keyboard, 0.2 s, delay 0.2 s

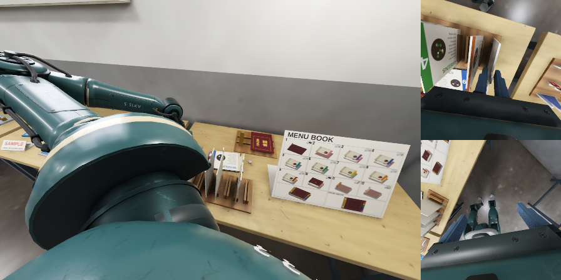R 390 145 -61, 0 100 0, 52 0 -86, 110. L -124 422 403, 0 100 -1, -97 0 26, 15. Base. Head 59 40. Camera 602, 0 64 76, 100 0 0

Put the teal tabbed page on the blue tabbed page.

L> x15
